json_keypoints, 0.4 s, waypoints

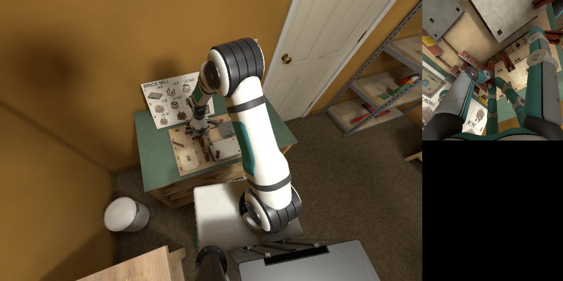R 541 155 127, 0 0 -100, -18 98 0, 9, tips 0 -13 146, 94 -31 144, 6 9 146, -9 11 146, -100 -33 140. Base. Camera 10 178 920, 50 -8 -86, -16 -99 0
{"arm": {"points": [541.0, 154.8, 247.0, 543.7, 140.7, 127.0, 538.6, 169.2, 127.0], "thumb": [0.0, -13.1, 145.7], "index": [93.7, -30.6, 143.6], "middle": [5.8, 8.6, 145.9], "ring": [-9.0, 10.8, 145.9], "little": [-100.2, -32.8, 139.7]}, "base": [0.0, 0.0, 0.000]}

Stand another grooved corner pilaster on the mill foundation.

{"arm": {"points": [514.1, 104.2, 275.6, 515.8, 94.5, 155.6, 512.3, 114.2, 155.6], "thumb": [0.0, -3.9, 141.1], "index": [93.4, -30.5, 143.8], "middle": [2.6, 3.4, 142.9], "ring": [-2.3, 2.2, 141.2], "little": [-100.0, -32.7, 140.1]}, "base": [0.0, 0.1, 0.000]}
